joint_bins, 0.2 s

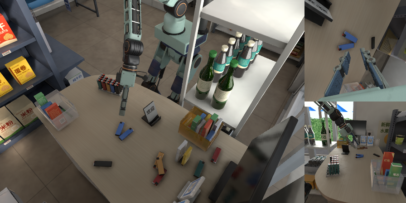R joints 7 44 41 100 -73 21 -59, 645 271 123, 52 27 -81, 49 68 54, 34. Torso joints 383. Base. Camera 923 775 866, -43 -47 -77, -74 67 0

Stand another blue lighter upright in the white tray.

110 148 134 104 130 168 62 63 128 128 128 128
